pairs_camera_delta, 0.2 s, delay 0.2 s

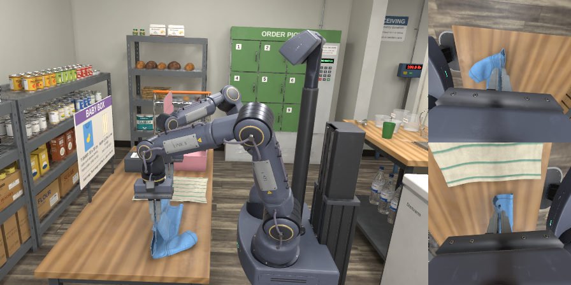R -177 140 1283, -1 95 30, 100 1 0, 5. L -180 230 994, -1 95 30, -100 -1 1, 4. Base. Camera 666, 4 -95 -30

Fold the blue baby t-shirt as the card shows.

R: position x=-30 y=+26 z=+10 rotation rx=-0.2 ry=+0.8 rz=-2.7 grip=+1 | L: position x=-30 y=+26 z=+10 rotation rx=-0.1 ry=+0.9 rz=-2.7 grip=+2 | base forward=+0 left=+0 turn_left=+0.0
